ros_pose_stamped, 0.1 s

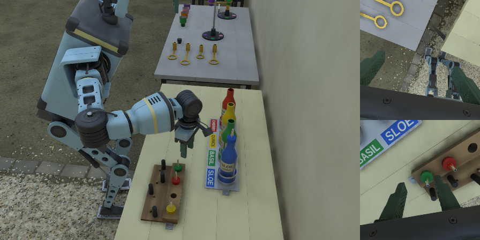R 425 -493 137, -1 -1 -100, -50 -86 1, 46. L 422 327 379, 0 0 -100, 0 -100 0, 110. Base. Camera 347 -1322 945, 5 78 -63, 100 -6 1
right_pose: {position: {x: 0.4246, y: -0.4933, z: 0.1374}, orientation: {x: 0.965, y: -0.261, z: -0.002, w: 0.005}}
right_gripper: {position: 0.0458}
left_pose: {position: {x: 0.4216, y: 0.3268, z: 0.3793}, orientation: {x: 1.000, y: 0.000, z: 0.001, w: 0.001}}
left_gripper: {position: 0.1100}
base: {forward: 0.0000, left: 0.0000, turn_left: 0.000}

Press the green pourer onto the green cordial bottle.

right_pose: {position: {x: 0.4006, y: -0.4880, z: 0.1107}, orientation: {x: 0.966, y: -0.260, z: -0.003, w: 0.003}}
left_pose: {position: {x: 0.4216, y: 0.3268, z: 0.3792}, orientation: {x: 1.000, y: 0.000, z: 0.001, w: 0.000}}
base: {forward: 0.0000, left: -0.0002, turn_left: 0.000}
